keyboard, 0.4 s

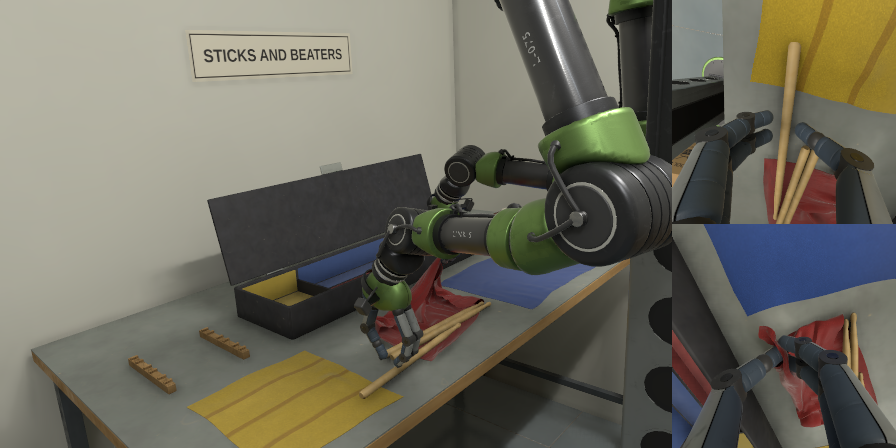R 232 398 1224, 0 100 0, 55 0 -84, 0, tips 0 -7 145, 12 3 147, -12 2 146. L 62 447 855, 3 100 -4, -75 5 66, 23, tips 0 21 145, 12 -20 146, -12 -19 146. Base. Camera 1295, -2 24 97, 100 8 0

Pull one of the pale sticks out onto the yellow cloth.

L> d4 f8 w4 i1 j1
